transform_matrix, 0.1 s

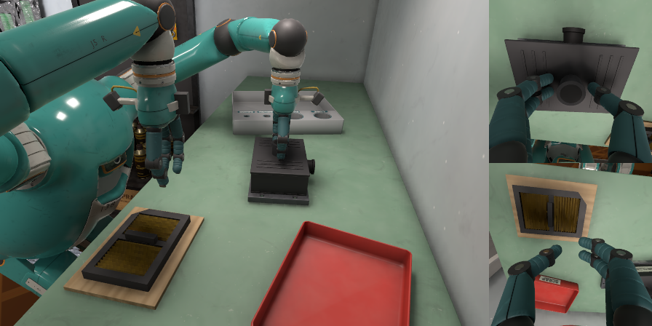R 383 -211 137, 1 0 -100, -9 100 0, 25, tips 0 -22 146, 12 20 147, -12 20 147. L 559 25 87, 1 0 -100, 9 -100 0, 52, tips 0 35 145, 12 -33 146, -12 -34 146. Base. Camera 587 -649 402, -14 87 -47, 99 17 1
right matrix: -0.996 -0.090 0.007 0.383 -0.090 0.996 -0.002 -0.211 -0.007 -0.003 -1.000 0.137; gripper: 0.025; thumb: 0.000 -0.022 0.146; index: 0.012 0.020 0.147; middle: -0.012 0.020 0.147
left matrix: 0.996 0.088 0.006 0.559 0.088 -0.996 -0.003 0.025 0.005 0.003 -1.000 0.087; gripper: 0.052; thumb: 0.000 0.035 0.145; index: 0.012 -0.033 0.146; middle: -0.012 -0.034 0.146
base: 0.000 0.000 0.000

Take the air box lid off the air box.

right index: 0.012 0.021 0.147; middle: -0.012 0.021 0.147
left matrix: 0.996 0.088 0.005 0.559 0.089 -0.996 -0.003 0.025 0.005 0.003 -1.000 0.087; gripper: 0.047; thumb: 0.000 0.031 0.145; index: 0.012 -0.029 0.146; middle: -0.012 -0.030 0.146
